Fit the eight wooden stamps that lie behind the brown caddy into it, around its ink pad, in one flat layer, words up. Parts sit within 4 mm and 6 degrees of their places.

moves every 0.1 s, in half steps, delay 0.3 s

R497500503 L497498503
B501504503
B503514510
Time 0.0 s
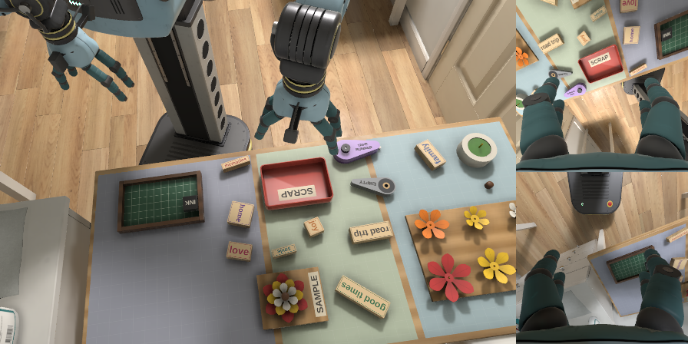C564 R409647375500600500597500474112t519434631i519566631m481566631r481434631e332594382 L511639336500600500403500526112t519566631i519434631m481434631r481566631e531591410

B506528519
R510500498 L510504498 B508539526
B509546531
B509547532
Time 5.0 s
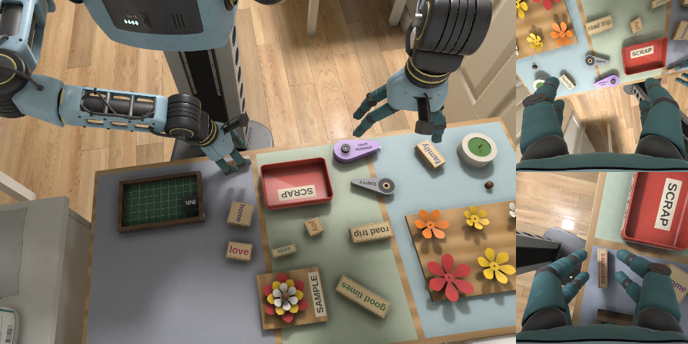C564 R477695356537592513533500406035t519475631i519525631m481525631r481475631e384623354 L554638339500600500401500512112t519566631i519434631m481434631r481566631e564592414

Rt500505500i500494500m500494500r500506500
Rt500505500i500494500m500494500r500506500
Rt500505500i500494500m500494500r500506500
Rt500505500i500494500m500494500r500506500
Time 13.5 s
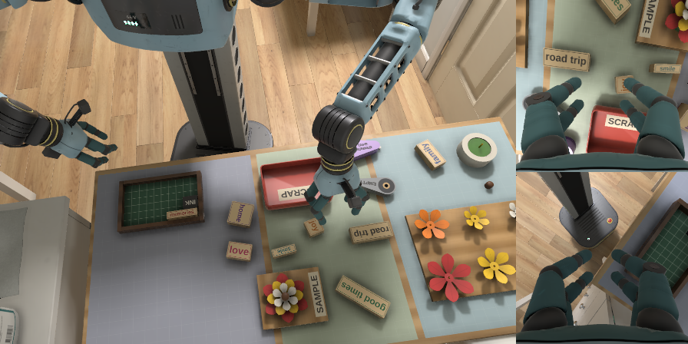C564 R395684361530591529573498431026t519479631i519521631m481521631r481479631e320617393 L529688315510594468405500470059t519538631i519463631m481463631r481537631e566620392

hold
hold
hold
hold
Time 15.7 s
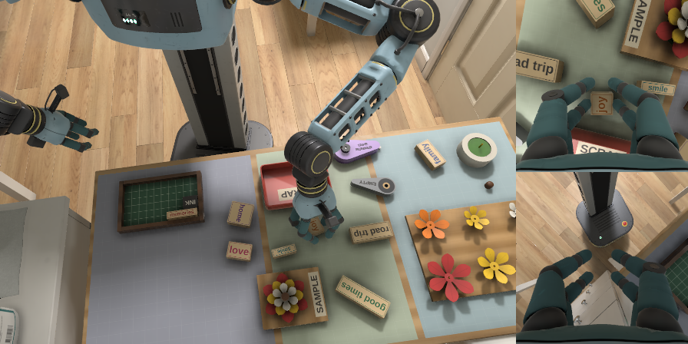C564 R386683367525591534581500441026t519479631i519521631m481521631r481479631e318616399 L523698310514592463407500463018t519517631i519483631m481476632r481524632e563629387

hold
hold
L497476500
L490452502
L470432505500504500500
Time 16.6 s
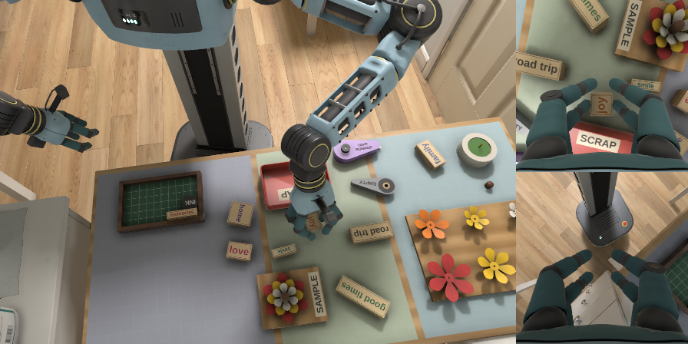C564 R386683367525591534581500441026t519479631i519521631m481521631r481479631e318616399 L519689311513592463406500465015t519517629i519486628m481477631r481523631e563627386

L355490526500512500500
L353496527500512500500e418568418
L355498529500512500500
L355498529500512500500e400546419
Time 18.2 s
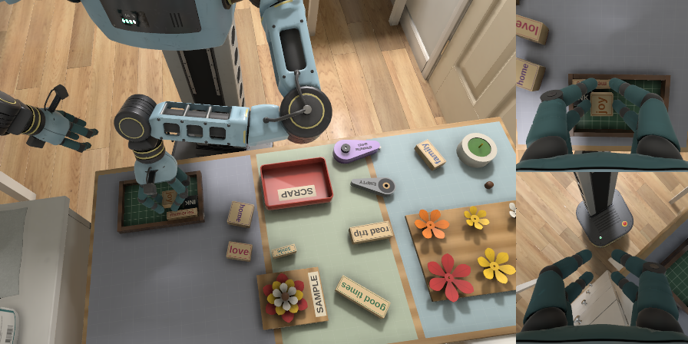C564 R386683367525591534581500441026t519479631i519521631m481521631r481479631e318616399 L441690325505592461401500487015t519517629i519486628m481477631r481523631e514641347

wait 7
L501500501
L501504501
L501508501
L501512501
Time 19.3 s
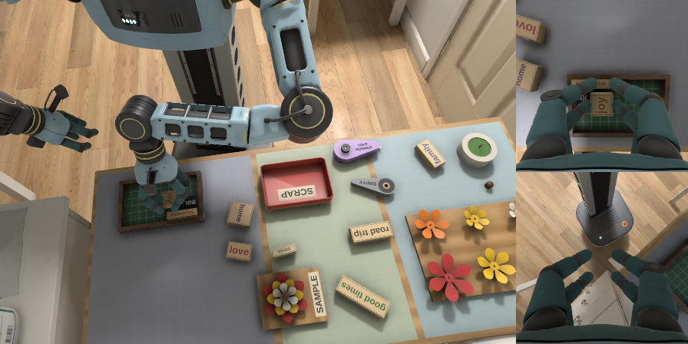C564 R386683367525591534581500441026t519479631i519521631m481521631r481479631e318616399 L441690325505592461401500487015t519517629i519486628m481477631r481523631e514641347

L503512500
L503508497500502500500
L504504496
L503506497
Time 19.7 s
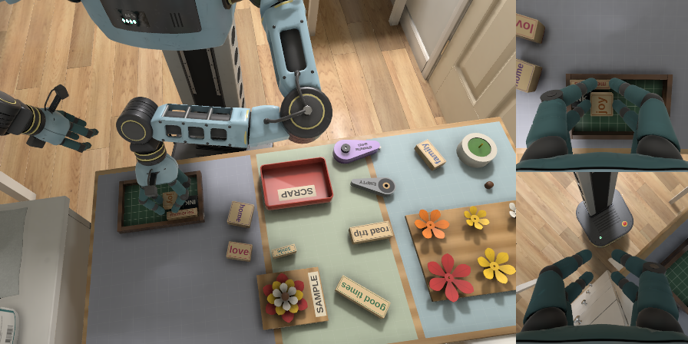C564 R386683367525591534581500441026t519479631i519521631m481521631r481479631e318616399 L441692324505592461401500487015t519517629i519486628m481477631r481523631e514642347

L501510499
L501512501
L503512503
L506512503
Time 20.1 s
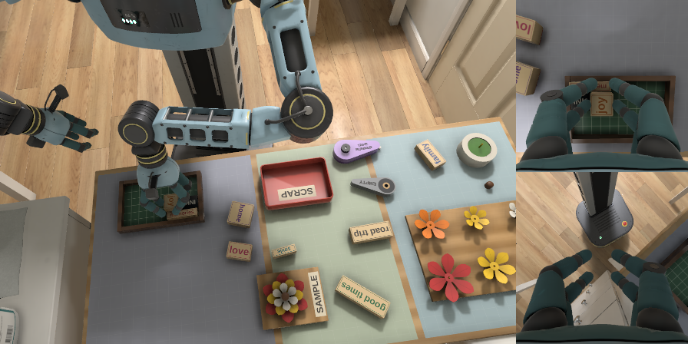C564 R386683367525591534581500441026t519479631i519521631m481521631r481479631e318616399 L441693324505592461401500488015t519517629i519486628m481477631r481523631e515642347

L506510503
L506506503
hold
hold
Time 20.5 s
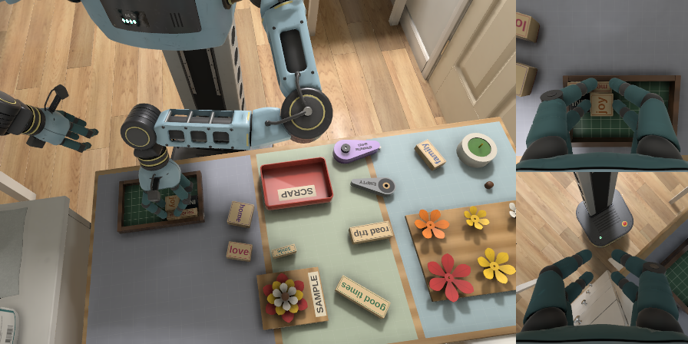C564 R386683367525591534581500441026t519479631i519521631m481521631r481479631e318616399 L441695324505592461401500488015t519517629i519486628m481477631r481523631e515643348

hold
hold
hold
L503500500
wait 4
Lt500501501i500499501m500509498r500491498
Lt500506501i500493502m500503499r500498499
Lt500511502i500486503m500496500r500504500
Lt500512501i500485502m500493500r500506500
Lm500492501r500506500
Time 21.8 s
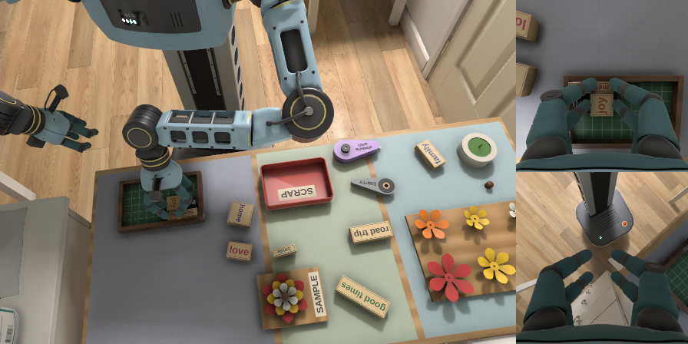C564 R386683367525591534581500441026t519479631i519521631m481521631r481479631e318616399 L442696324505592461401500488015t519517630i519486629m481477631r481523631e516643348

Lm500493501
Lm500494501r500502500
hold
hold
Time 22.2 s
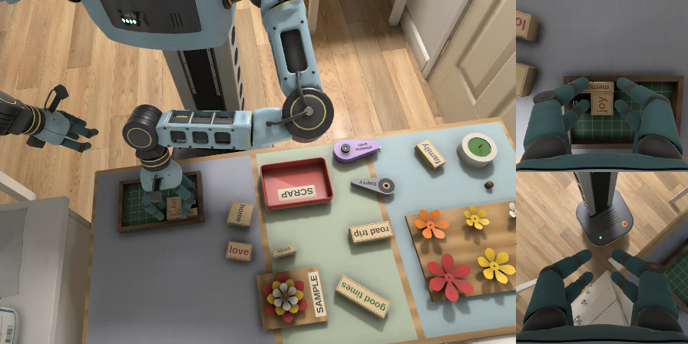C564 R386683367525591534581500441026t519479631i519521631m481521631r481479631e318616399 L442696324505592461401500488041t519529631i519472631m481472631r481529631e516643348

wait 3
L503478503t500503500i500497500m500495500r500503500
L504458501t500515500i500485500m500482499r500515500
L515450493t500517500i500482500m500483499r500517500
L529460481497504500500i500485500m500488500
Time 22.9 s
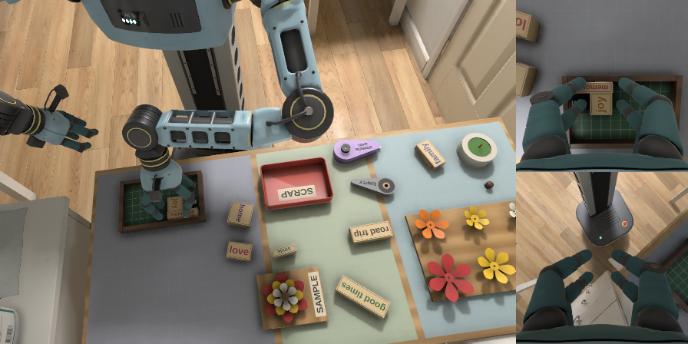C564 R386683367525591534581500441026t519479631i519521631m481521631r481479631e318616399 L442696324505592461401500488044t519530631i519470631m481468631r481530631e516643348

L552472467494508500500
L570482454490512499500
L590490442487516499500
L602494432484520499500r500501500
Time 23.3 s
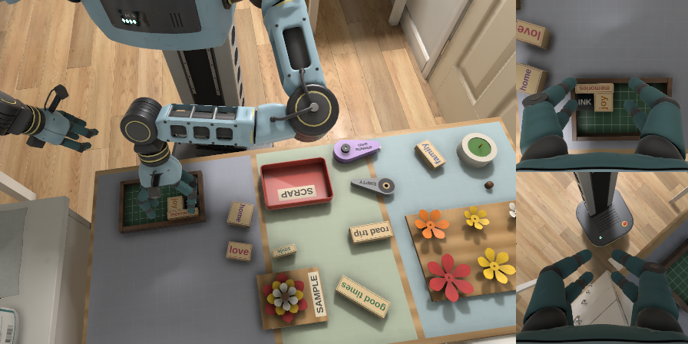C564 R386683367525591534581500441026t519479631i519521631m481521631r481479631e318616399 L445688322504592460401500489076t519546631i519455631m481453631r481545631e520639348

L609498428483522500500
L609500428483522500500
L598508437483520500500
L583516447483518500500
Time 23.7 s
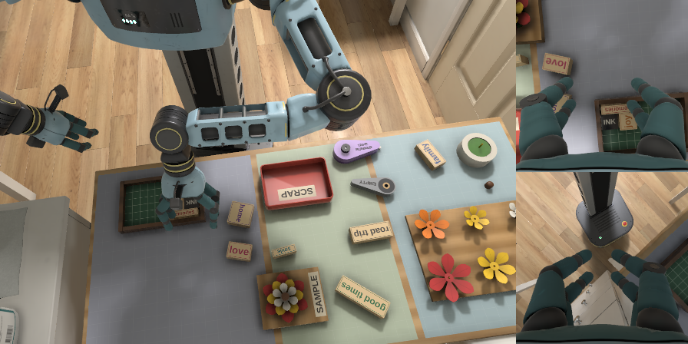C564 R386683367525591534581500441026t519479631i519521631m481521631r481479631e318616399 L460686311500588453400500500078t519547631i519453631m481452631r481547631e537634355

L558526464486516500500
L537530480490512502500
L518524493
hold
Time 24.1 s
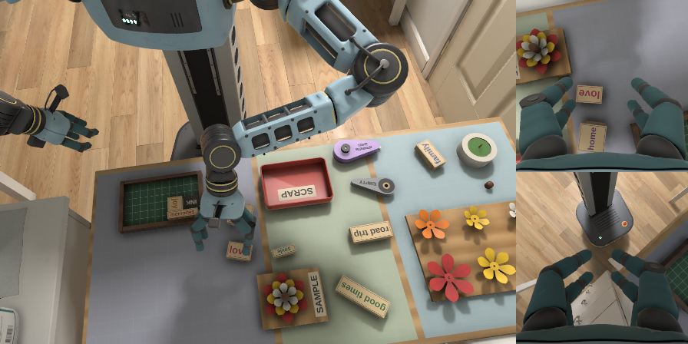C564 R386683367525591534581500441026t519479631i519521631m481521631r481479631e318616399 L477688299493583445401500512078t519547631i519453631m481452631r481547631e549631364

hold
hold
hold
hold
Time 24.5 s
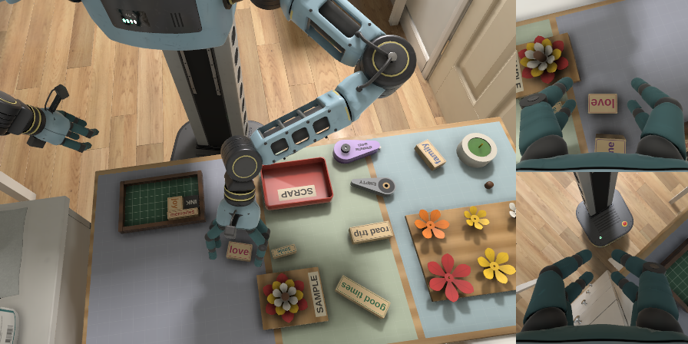C564 R386683367525591534581500441026t519479631i519521631m481521631r481479631e318616399 L480692297490582443401500516078t519547631i519453631m481452631r481547631e550632366

L499498501
hold
L499498501
L499498501
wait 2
L499514501499500499500t500493500i500506500m500506500r500494500
L499528501t500487500i500512500m500512500r500488500
L499532501i500512500r500488500
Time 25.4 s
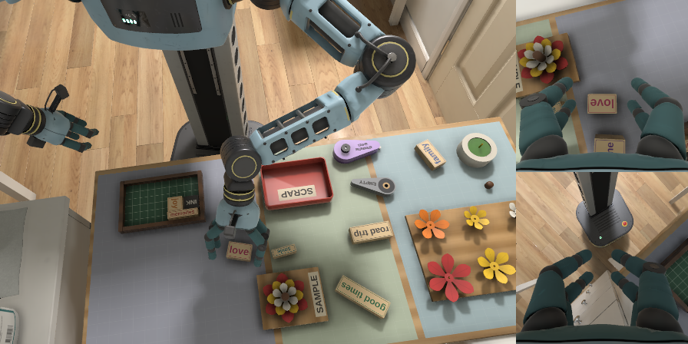C564 R386683367525591534581500441026t519479631i519521631m481521631r481479631e318616399 L480692297491582443401500516078t519547631i519453631m481452631r481547631e550632366

L500528503t500488500i500512500m500511500r500488500
L500518503t500488500i500512500m500512500r500488500
L500510503t500488500i500512500m500512500r500488500
Lt500489500i500512500m500508500r500492500
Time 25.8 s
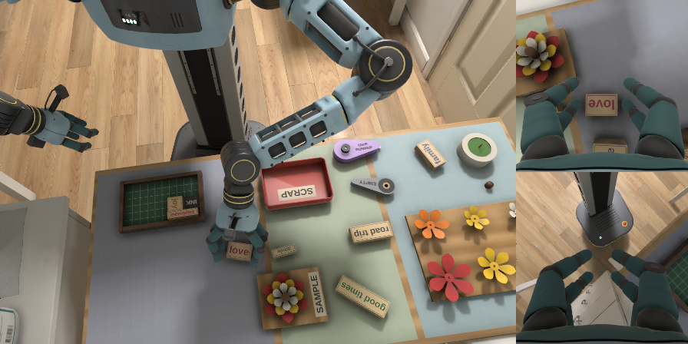C564 R386683367525591534581500441026t519479631i519521631m481521631r481479631e318616399 L479697297491581443401501516055t519534631i519464631m481463631r481536631e549634365

Lt500495500i500505500m500499500r500501500
Lt500497500i500505500m500499499
R501500501 Li500503499m500505499r500495499
Lt500496499i500508498m500511498r500488498
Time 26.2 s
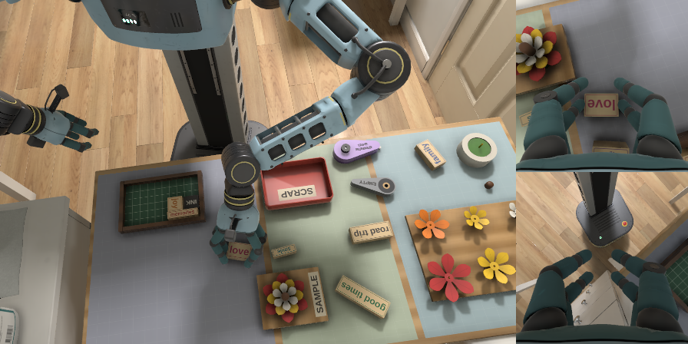C564 R386683367525591534581500441026t519479631i519521631m481521631r481479631e318616399 L479698297491581443401500516029t519522631i519476631m481466632r481532632e549634365

Lt500494498i500509497m500514498r500486497
Lt500495498
L500494503
L497476503500506500500
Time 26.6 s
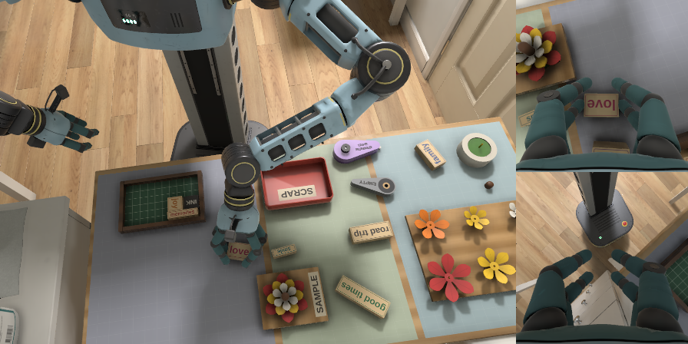C564 R386683367525591534581500441026t519479631i519521631m481521631r481479631e318616399 L479698297491581443401500516020t519518630i519482630m481467631r481531631e549635365

L492454506500512500500
L475436514499528501500
L455428526499544501500
L423438542500562500500
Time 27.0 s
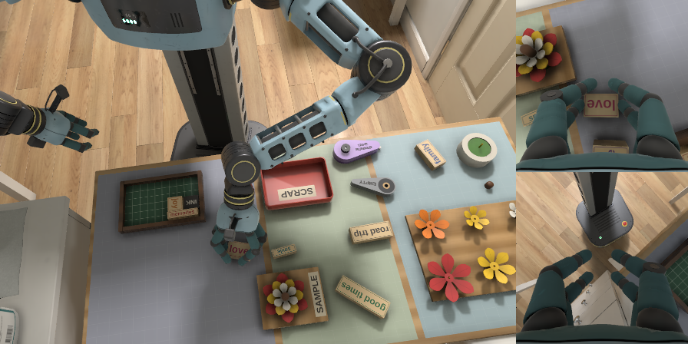C564 R386683367525591534581500441026t519479631i519521631m481521631r481479631e318616399 L479695297489581443402501519013t519516629i519486628m481467631r481531631e550633366

L396456555500574500500
L378476565500582500500e473492468
L372490568501584501500
L371498569501584501500
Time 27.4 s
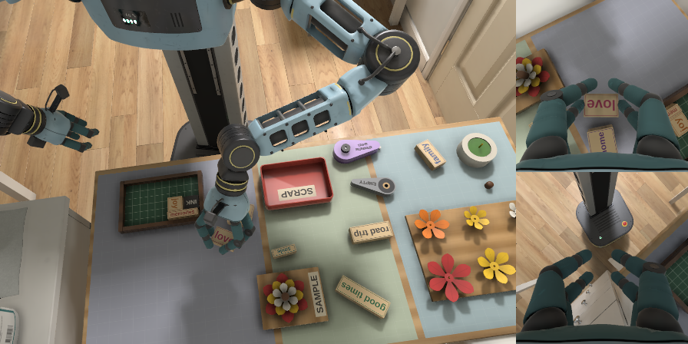C564 R387683367525591534581500441026t519479631i519521631m481521631r481479631e318616399 L467684304471581449413501550013t519516629i519486628m481467631r481531631e550629365

L372502571501582501500
L385508564500578503500
L404516555500570503500
L433528540500556503500
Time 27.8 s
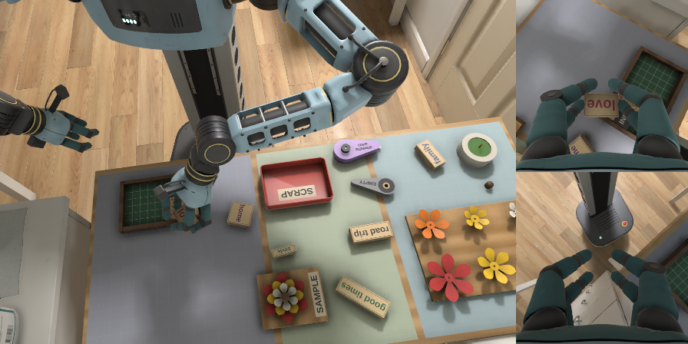C564 R386683367525591534581500441026t519479631i519521631m481521631r481479631e318616399 L444683316451582470448500586013t519516629i519486628m481467631r481531631e543630357

L458532526500542500500
L479524516500524500500
hold
hold
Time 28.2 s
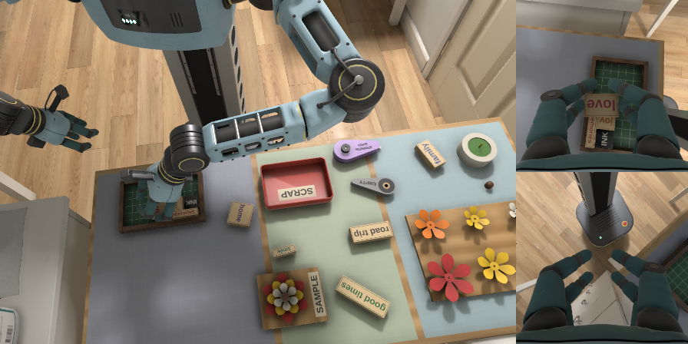C564 R386684367525591534581500441026t519479631i519521631m481521631r481479631e318616399 L430687324443581490482500598013t519516629i519486628m481467631r481531631e534632352

hold
hold
hold
hold
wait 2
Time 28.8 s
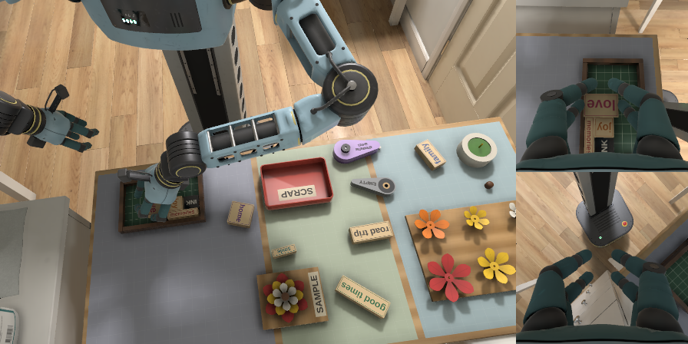C564 R386683367525591534581500441026t519479631i519521631m481521631r481479631e318616399 L429689325442581492487500599013t519516629i519486628m481467631r481531631e533633351

hold
L501502501
L503506503
L503510503499502499500
L503512503
L501512501
L503510503
L507508504
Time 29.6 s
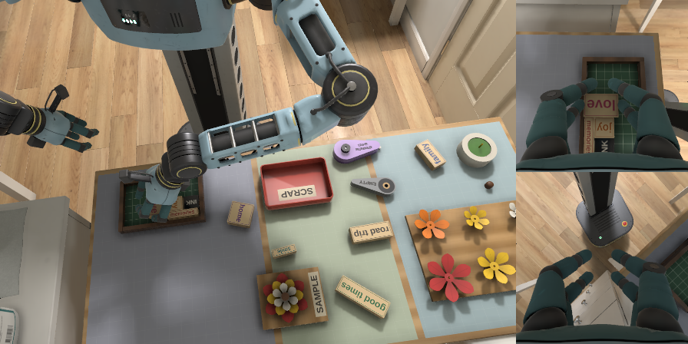C564 R386683367525591534581500441026t519479631i519521631m481521631r481479631e318616399 L429690325443582492488501599013t519516629i519486628m481467631r481531631e533633352

L509508503
L506510503
L504512501
L503512500
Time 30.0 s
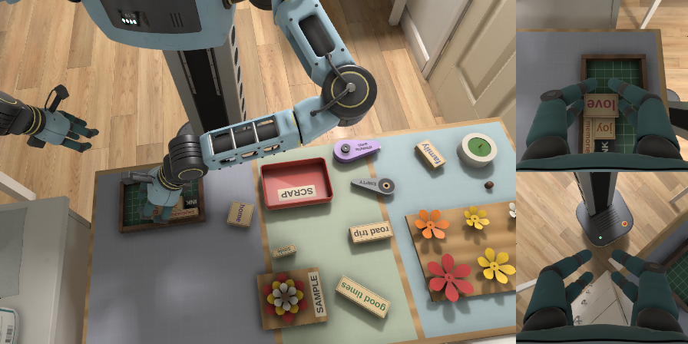C564 R386683367525591534581500441026t519479631i519521631m481521631r481479631e318616399 L430692325443582492488501599013t519516629i519486628m481467631r481531631e533634352

L503512497
L503510497
L501506499
hold
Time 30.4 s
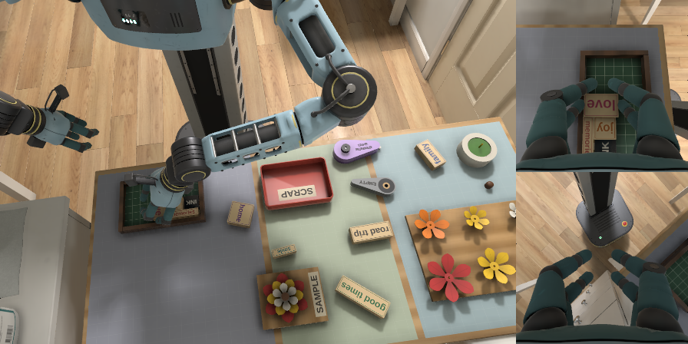C564 R386683367525591534581500441026t519479631i519521631m481521631r481479631e318616399 L430695325443582492488501599013t519516629i519486628m481467631r481531631e533635352

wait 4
Lt500505501i500495501m500509498r500492498
Lt500515503i500484503m500501500r500501500
Lt500522502i500477503m500495500r500507500
Lt500519501i500479502m500494500r500508500
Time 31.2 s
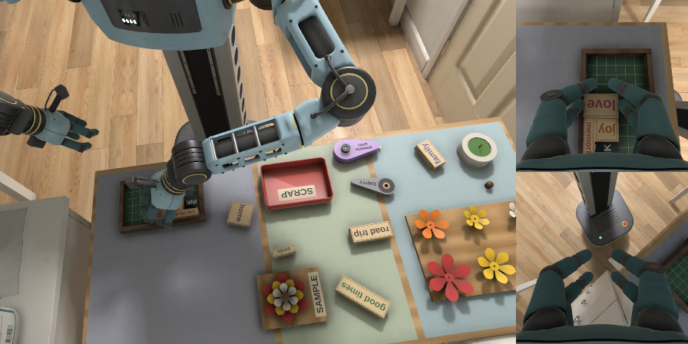C564 R386683367525591534581500441026t519479631i519521631m481521631r481479631e318616399 L430695324443582492488501599013t519516629i519486628m481467631r481531631e533635352

Lm500494500r500507500
Lr500504500
Lm500499500r500501500
hold
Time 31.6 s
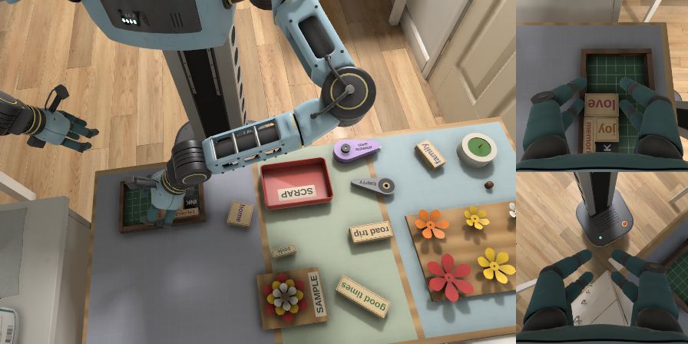C564 R386683367525591534581500441026t519479631i519521631m481521631r481479631e318616399 L430695324443582492488501599055t519536631i519466631m481463631r481537631e533635352

Li500499500
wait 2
L501476501t500509500i500491500m500492500r500508500
L504456501
L513450498500494500500
L528458491500486500500
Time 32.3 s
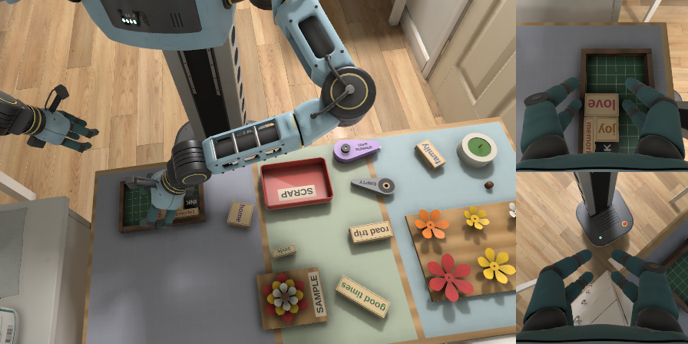C564 R386683367525591534581500441026t519479631i519521631m481521631r481479631e318616399 L430695324443582492488501599062t519539631i519461631m481461631r481539631e533635352

L552470484500472500500
L575480475500458500500
L596488468500442500500e563480545
L608494463500430500500
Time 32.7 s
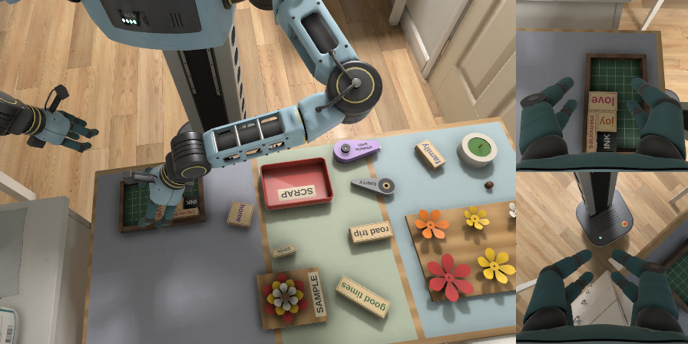C564 R386684367525591534581500441026t519479631i519521631m481521631r481479631e318616399 L433688323443582489482501598078t519548631i519453631m481453631r481547631e537632354

L617496460499424501500
L618498462500422500500
L620498460500422500500
L620500460500422500500
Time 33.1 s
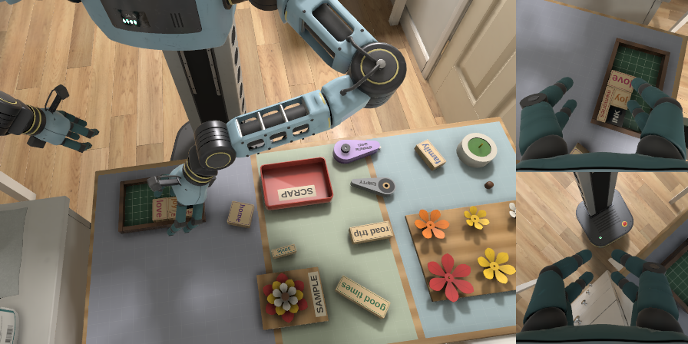C564 R386683367525591534581500441026t519479631i519521631m481521631r481479631e318617399 L450685317451582470449501586079t519548631i519453631m481453631r481547631e549629363

L620500460499422499500
L621500462499422499500
L621502462499420499500
L620506463499422499500
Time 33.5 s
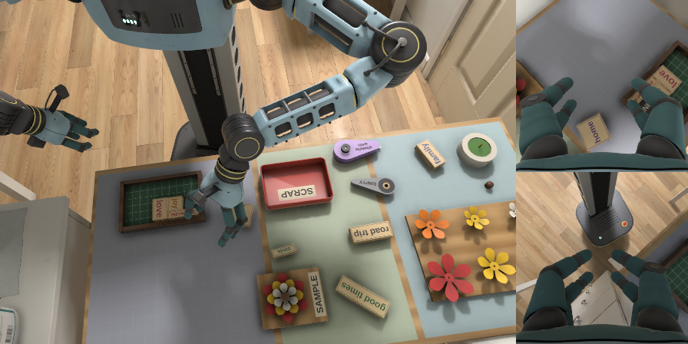C564 R386683367525591534581500441026t519479631i519521631m481521631r481479631e318617399 L472685309469581451415500553079t519548631i519453631m481453631r481547631e556627372

L607512468499426499500
L590520473500434500500e494500492
L563528481501446499500e490508485
L539530488500460497500e487512482
